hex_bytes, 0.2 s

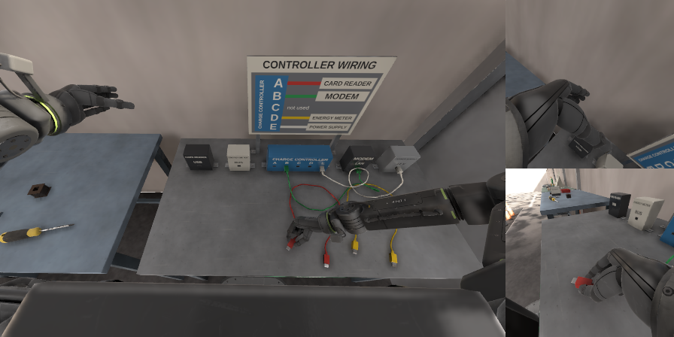R 130 620 143, -39 76 -52, -74 8 67, 4, tips 14 27 104, 13 51 106, 5 38 53, -9 36 47, -18 35 43. L -287 233 347, 65 45 61, 72 -11 -68, 81, tips 13 10 103, 18 -89 104, 3 -89 105, -11 -90 102, -24 -88 86. Base. Camera 664, 0 82 57, 100 0 0

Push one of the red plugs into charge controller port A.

7E383C7926F880295EFFF800800800800800800800800800800800800800800800800800800800800800000800800800800800800800800800800800800800800800800800800
